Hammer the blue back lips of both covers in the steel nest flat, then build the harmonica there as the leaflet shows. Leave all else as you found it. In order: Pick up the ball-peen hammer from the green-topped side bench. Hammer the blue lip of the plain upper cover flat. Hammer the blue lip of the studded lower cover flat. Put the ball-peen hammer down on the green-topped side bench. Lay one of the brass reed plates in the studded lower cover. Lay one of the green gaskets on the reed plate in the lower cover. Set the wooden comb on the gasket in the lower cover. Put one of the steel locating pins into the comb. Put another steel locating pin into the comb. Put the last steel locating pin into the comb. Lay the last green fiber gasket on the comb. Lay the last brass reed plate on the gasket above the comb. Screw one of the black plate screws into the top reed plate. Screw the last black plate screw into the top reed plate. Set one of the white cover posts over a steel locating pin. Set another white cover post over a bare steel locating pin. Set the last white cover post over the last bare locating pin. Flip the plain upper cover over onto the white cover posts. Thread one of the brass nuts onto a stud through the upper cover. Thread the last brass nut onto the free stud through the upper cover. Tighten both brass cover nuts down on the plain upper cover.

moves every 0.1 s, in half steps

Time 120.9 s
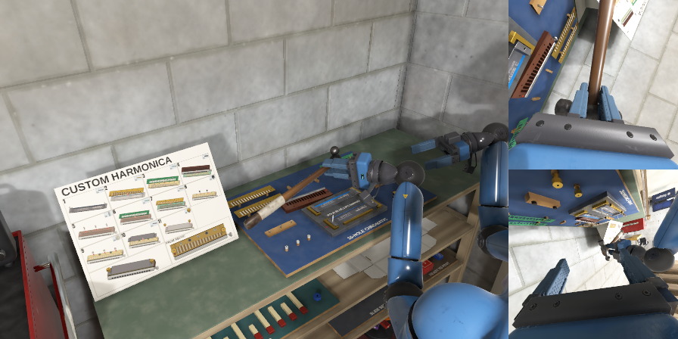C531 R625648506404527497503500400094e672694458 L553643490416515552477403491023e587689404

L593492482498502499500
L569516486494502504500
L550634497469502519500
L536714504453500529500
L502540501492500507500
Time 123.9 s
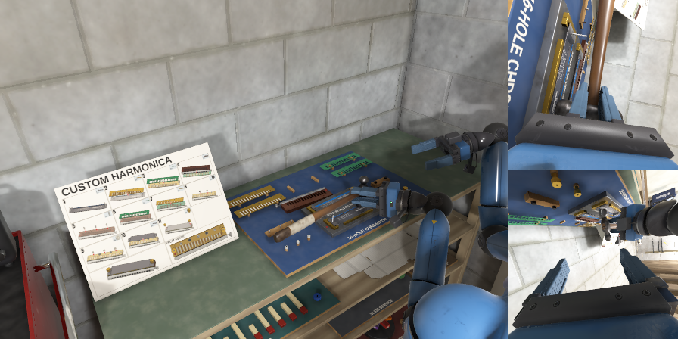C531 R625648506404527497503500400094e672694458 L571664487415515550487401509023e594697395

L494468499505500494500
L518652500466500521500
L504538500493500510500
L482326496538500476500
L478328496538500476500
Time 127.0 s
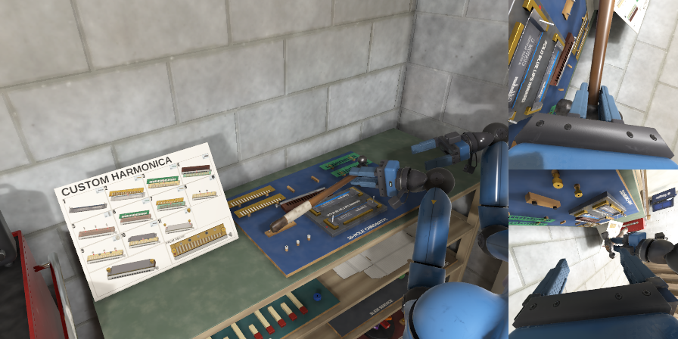C531 R625648506404527497503500400094e672694458 L570655488416520551480402506023e595692399

L506538501494500508500
L485350495533502478500
L494468499504500495500
L517652501467500524500
L506538501494500508500
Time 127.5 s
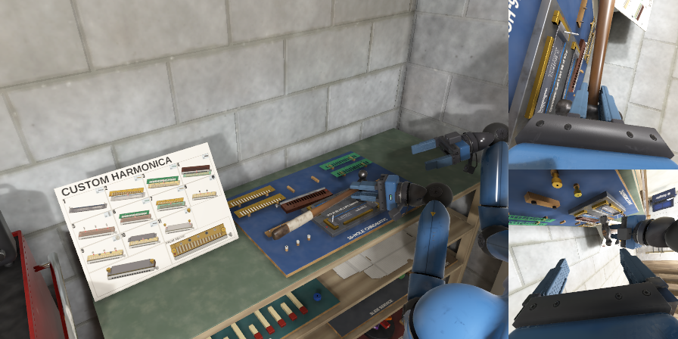C531 R625648506404527497503500400094e672694458 L570663488415520550484402511023e594697395

L485350495531500477500
L494468499503500493500
L517654501467500522500
L504540500494500508500
L485350495533502478500
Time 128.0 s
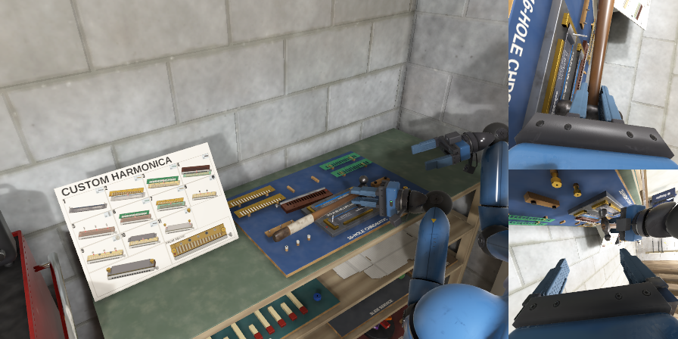C531 R625648506404527497503500400094e672694458 L571664487415518550486402511023e594696396

L494468499504500495500
L517652501467498524500
L506538501494500508500
L483328494537502473500
L477326493534502474500
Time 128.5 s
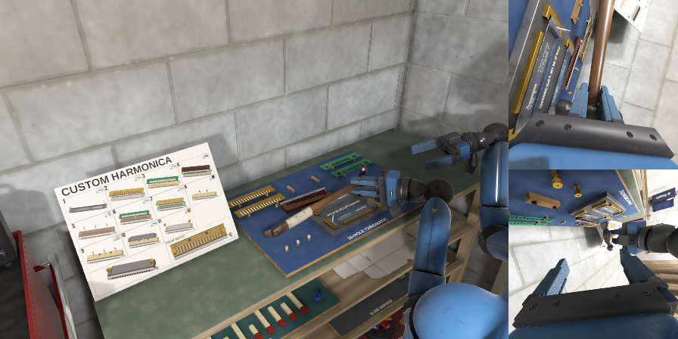C531 R625648506404527497503499400094e672694458 L569651488416519552479402501023e595691400

L492432494514500493500
hold
hold
L501498498
hold
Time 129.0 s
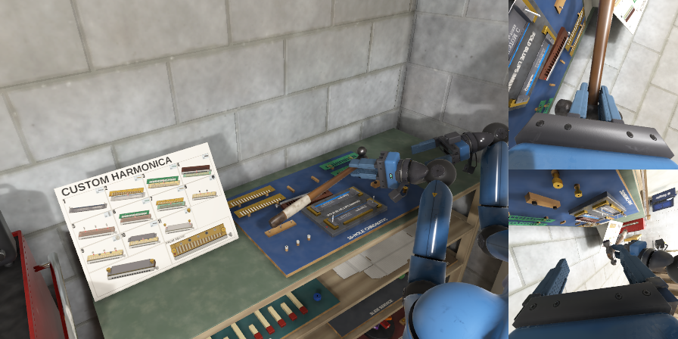C531 R625648506404527497503499400094e672694458 L568642487417518553475403495023e596687403

hold
hold
hold
L502520501496500503500
L515634505471500519500
L523712507454500531500
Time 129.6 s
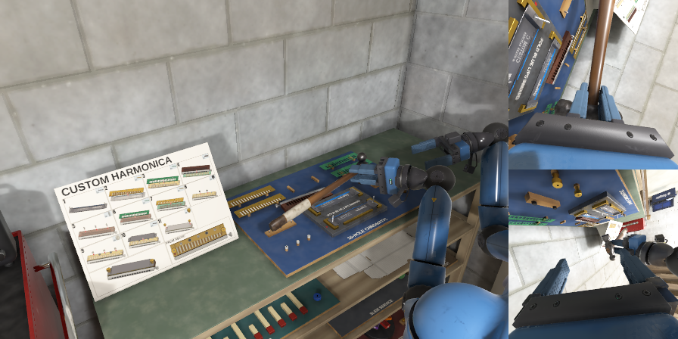C531 R625648506404527497503500400094e672694458 L569655488416519551481402504023e595692399

L504540500492500507500
L486350493533500478500
L496468498504500495500
L517654501465500523500
L504536502494500508500
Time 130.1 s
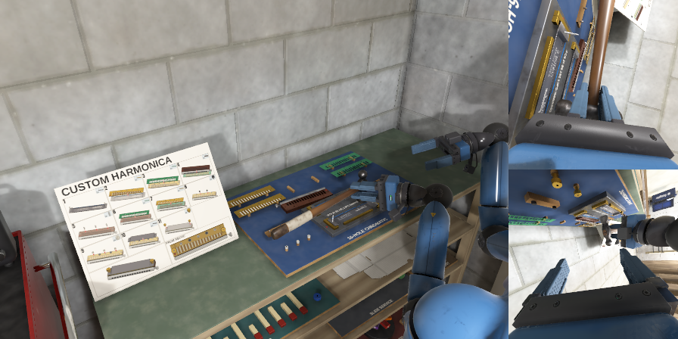C531 R625648506404527497503500400094e672694458 L571668488414516549489401513023e594698395

L485350495532502475500
L494466499503500493500
L517652501467498524500
L504538500496500509500
L485350495533502476500
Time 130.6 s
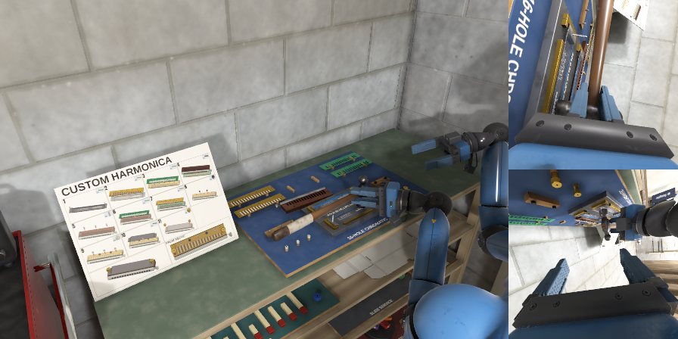C531 R625648506404527497503500400094e672694458 L571664487415516550487401510023e594697396

L493466501505500494500
L517652501465500523500
L506538501494500508500
L485350495533502478500
L494468499504500495500
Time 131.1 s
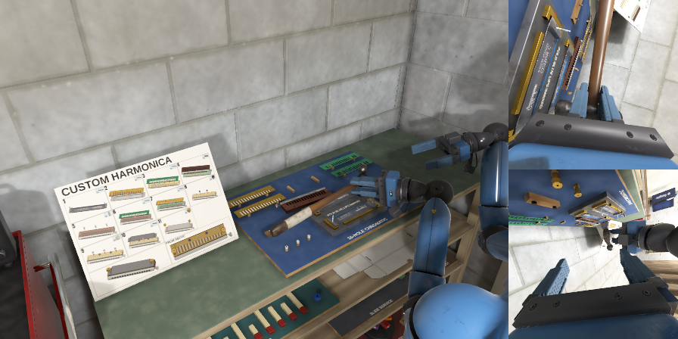C531 R625648506404527497503500400094e672694458 L569652488416518552480402502023e595692399

L517654501467498524500
L506536501494500508500
L485350495532502475500
L494468499503500493500
L517654501467500524500
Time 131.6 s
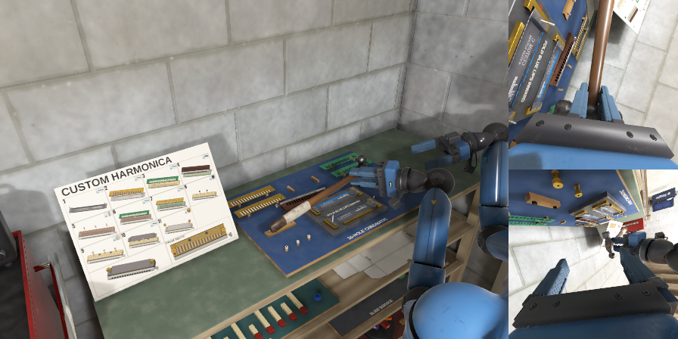C531 R625648506404527497503500400094e672694458 L570656487416520551480402506023e595692399

L506538501494500508500
L485350495531502477500
L494468499504500495500
L517654501467498524500
L504536500494500508500
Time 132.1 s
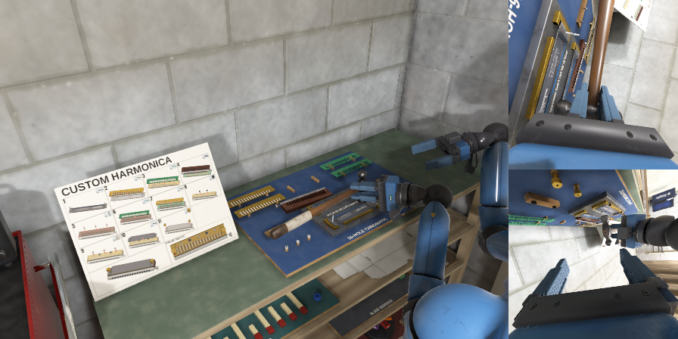C531 R625648506404527497503500400094e672694458 L571668488414516549489401513024e594697395

L485350495532502475500
L494470499503500493500
L517652501467500524500
L506536501494500508500
L483328494537502473500
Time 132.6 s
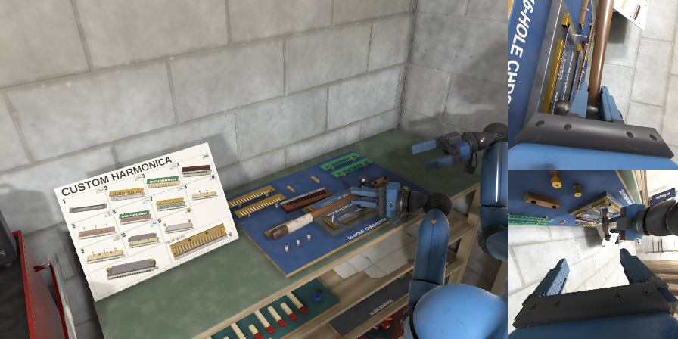C531 R625648506404527497503500400094e672694458 L571664487415517550487401510023e594697396

L478328494536502475500
L492434494514500493500
L499492497
hold
hold
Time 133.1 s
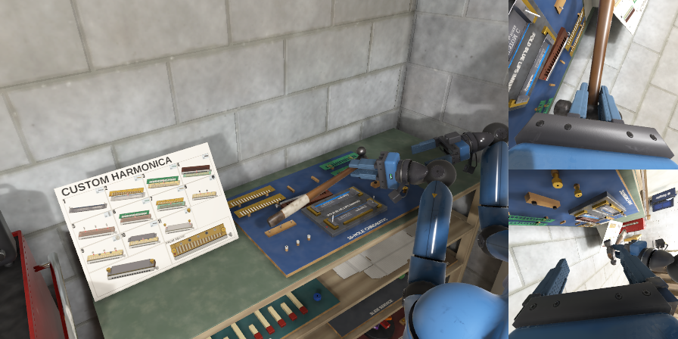C531 R625648506404527497503499400094e672694458 L568643487417518553475403495023e595687402

hold
L500496500507498503500
L502518501508496511500
L516634503477498525500
L527712504454500531500
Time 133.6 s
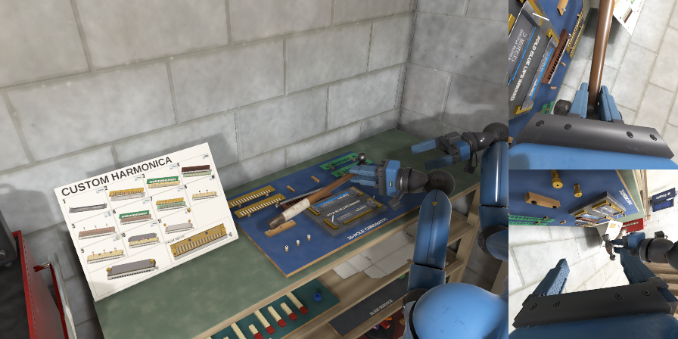C531 R625648506404527497503500400094e672694458 L569647487415513552481402493023e595694398

L504542500492500507500
L482350496535502477500
L496470500505500494500
L520652500463498522500
L504536500493500510500
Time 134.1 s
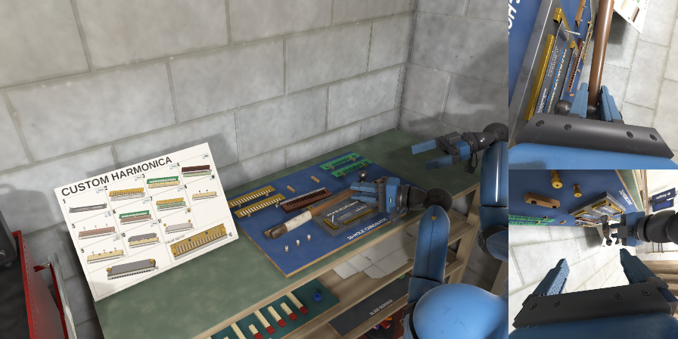C531 R625648506404527497503500400094e672694458 L571668487414511549492401508023e594699394

L482350496534502479500
L493468501503500493500
L520652500464500521500
L505536498494500508500
L482350496534500479500
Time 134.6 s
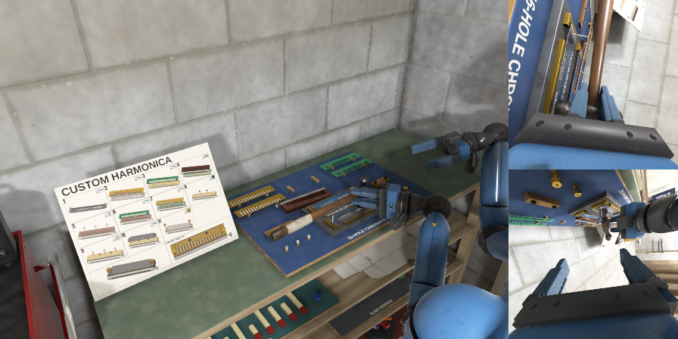C531 R625648506404527497503500400094e672694458 L571664487414512550489401505023e594698394

L495468502506500496500
L519652502465500523500
L504538500494500508500
L482350496533502476500
L494468499503500493500
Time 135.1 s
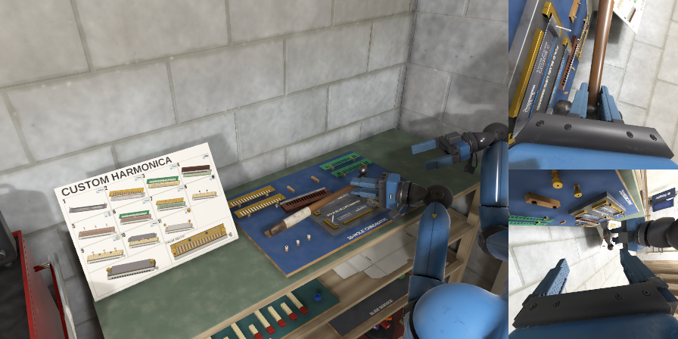C531 R625648506404527497503499400094e672694458 L569653488415513552483402496023e595693398

L520652500463500522500
L507538499494500508500
L484350497536500479500
L494468499506500496500
L518654500463500522500
